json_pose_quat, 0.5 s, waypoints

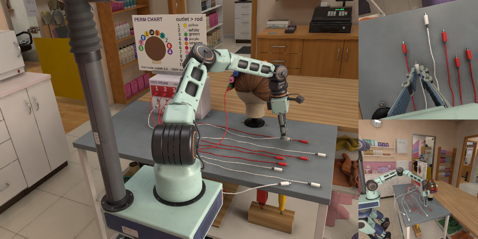R 627 -188 41, 1 -17 -99, -100 -9 1, 12. Base. Camera -581 -360 702, 79 44 -43, 45 -89 -8
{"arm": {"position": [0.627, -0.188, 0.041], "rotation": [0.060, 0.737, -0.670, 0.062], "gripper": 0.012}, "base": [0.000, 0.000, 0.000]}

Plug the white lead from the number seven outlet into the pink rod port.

{"arm": {"position": [0.625, -0.102, 0.133], "rotation": [0.040, 0.891, -0.446, 0.073], "gripper": 0.000}}
